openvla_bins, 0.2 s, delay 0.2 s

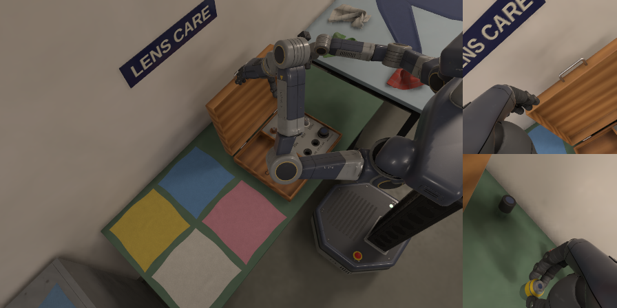R 305 -396 1499, 11 47 88, -89 -35 30, 17, tips 15 30 124, 24 62 126, 6 61 125, -10 41 57, -22 41 51. L 91 -215 949, 11 47 87, 75 54 -39, 96, tips 15 12 123, 21 -106 124, 4 -106 125, -13 -107 122, -28 -104 102. Base. Camera 1224, -11 -47 -87

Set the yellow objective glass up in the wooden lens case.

131 131 107 128 127 126 5 128 128 128 128 128 128 128 128 128 128 128 128 128 128 128 128 128 128 128 128 128 255 128 128 128 128 128 128 128 128 128 128 128 128 128 128 128 128 128 128
